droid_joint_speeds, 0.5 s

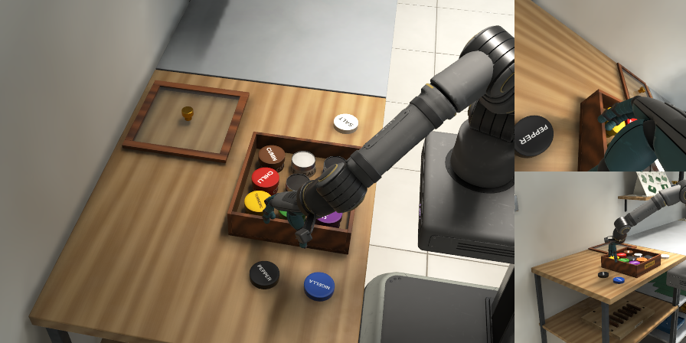R joints -69 30 -25 97 -31 54 100, 432 277 916, 0 -1 -100, 83 -56 0, 75, tips 12 -5 104, 18 83 105, 3 83 105. Torso joints 517. Base. Camera 323 1064 1887, 14 -68 -72, -98 -20 -1

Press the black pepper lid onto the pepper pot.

[0.08, 0.40, 0.06, -0.29, 0.05, -0.13, 0.03, 0.07, 0.000, 0.000, 0.000, 0.000, 0.000, 0.000, 0.000, 0.000, 0.000, 0.000, 0.000, 0.000, 0.000]
